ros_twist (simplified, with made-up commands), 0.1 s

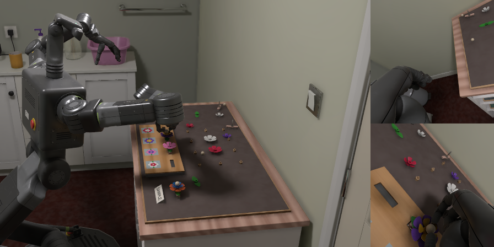R 453 -149 70, 0 0 -100, 99 -10 0, 9, tips 16 30 106, 18 62 108, 6 45 63, -11 43 56, -22 41 51. L 401 338 264, 0 0 -100, -100 0 0, 96, tips 15 12 123, 21 -106 124, 4 -106 125, -13 -107 122, -28 -104 102. Base. Camera -379 -1551 893, 50 75 -43, 84 -54 2

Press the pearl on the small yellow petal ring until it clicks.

right_twist: {linear: {x: 0.000, y: 0.000, z: 0.000}, angular: {x: 0.00, y: 0.00, z: 0.00}}
right_gripper: {position: 0.009}
right_thumb: {thumb_x: 0.010, thumb_y: 0.005, thumb_z: -0.001}
right_index: {index_x: 0.000, index_y: 0.000, index_z: 0.000}
right_middle: {middle_x: 0.000, middle_y: -0.010, middle_z: 0.030}
right_ring: {ring_x: 0.000, ring_y: -0.010, ring_z: 0.010}
right_little: {little_x: 0.000, little_y: 0.000, little_z: 0.000}
left_twist: {linear: {x: 0.000, y: 0.000, z: 0.000}, angular: {x: 0.00, y: 0.00, z: 0.00}}
left_gripper: {position: 0.096}
left_thumb: {thumb_x: 0.000, thumb_y: 0.000, thumb_z: 0.000}
left_index: {index_x: 0.000, index_y: 0.000, index_z: 0.000}
left_middle: {middle_x: 0.000, middle_y: 0.000, middle_z: 0.000}
left_ring: {ring_x: 0.000, ring_y: 0.000, ring_z: 0.000}
left_little: {little_x: 0.000, little_y: 0.000, little_z: 0.000}
cmd_vel: {linear: {x: 0.000, y: 0.000}, angular: {z: 0.00}}
